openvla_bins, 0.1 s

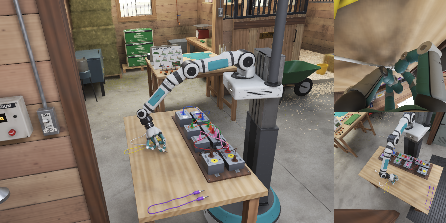R -41 239 1595, 45 89 -6, 52 -31 -79, 28, tips 0 28 100, 26 -8 109, 13 13 148, -14 14 148, -26 -8 108. Base. Camera 891, -5 -91 -42

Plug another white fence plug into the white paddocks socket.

127 114 122 128 128 128 21 128 128 128 128 128 128 128 129 128 128 128 129 128 128 128 128 128 128
